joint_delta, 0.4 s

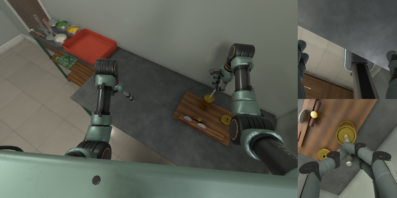R joints 36 10 65 9 -101 -10, 596 -323 226, 0 0 -100, 99 11 0, 0, tips 0 -8 145, 12 0 144, -12 10 147. L joints 13 -8 99 -8 -112 89, 479 195 218, 0 0 -100, 0 -100 0, 126, tips 0 75 145, 12 -74 147, -12 -74 147. Torso joints 877. Base. Camera 122 5 862, 50 4 -87, 8 -100 0

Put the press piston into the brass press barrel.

R489490412491599492500t500510495i500497498m500485493 B500500500
